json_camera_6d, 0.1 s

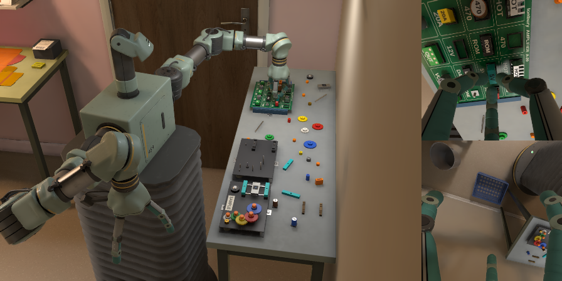R -177 214 1152, 4 81 59, 38 -56 74, 142, tips 0 -82 147, 71 41 147, -71 41 147. L 289 -199 2140, 3 82 58, 99 -12 11, 14, tips 0 15 146, 13 -7 146, -13 -7 146. Base. Camera 1164, -4 -81 -59
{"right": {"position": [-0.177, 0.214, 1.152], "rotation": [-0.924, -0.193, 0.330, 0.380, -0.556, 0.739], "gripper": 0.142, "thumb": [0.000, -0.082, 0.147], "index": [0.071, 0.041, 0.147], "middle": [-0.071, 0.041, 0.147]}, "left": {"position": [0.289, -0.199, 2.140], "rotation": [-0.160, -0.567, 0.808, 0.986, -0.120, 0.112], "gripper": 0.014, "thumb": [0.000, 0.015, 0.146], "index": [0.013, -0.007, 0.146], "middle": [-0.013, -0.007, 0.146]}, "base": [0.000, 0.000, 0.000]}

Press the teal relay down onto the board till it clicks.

{"right": {"position": [-0.177, 0.214, 1.152], "rotation": [-0.924, -0.193, 0.329, 0.380, -0.557, 0.738], "gripper": 0.142, "thumb": [0.000, -0.082, 0.147], "index": [0.071, 0.041, 0.147], "middle": [-0.071, 0.041, 0.147]}, "left": {"position": [0.289, -0.207, 2.136], "rotation": [-0.162, -0.567, 0.808, 0.986, -0.120, 0.113], "gripper": 0.009, "thumb": [0.000, 0.011, 0.147], "index": [0.010, -0.005, 0.147], "middle": [-0.010, -0.006, 0.147]}, "base": [0.000, 0.000, 0.000]}
